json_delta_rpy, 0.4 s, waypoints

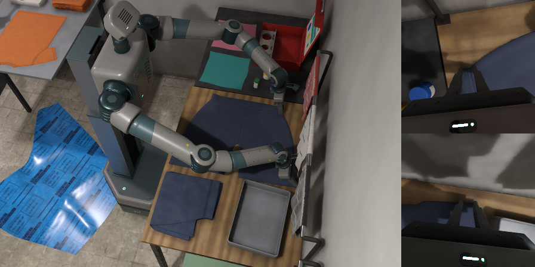R 900 -198 819, 47 0 -88, 0 -100 0, 30. L 785 210 818, 20 -1 -98, 1 -100 1, 30. Base. Camera 670 -1045 2436, -14 52 -84, 97 23 -2

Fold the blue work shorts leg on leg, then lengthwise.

{"right": {"position": {"x": 0.0, "y": 6.3, "z": -1.4}, "grip": 0.15}, "left": {"position": {"x": 0.5, "y": -6.2, "z": -1.4}, "grip": 0.15}, "base": {"forward": 0.1, "left": 0.0, "turn_left": 0.0}}
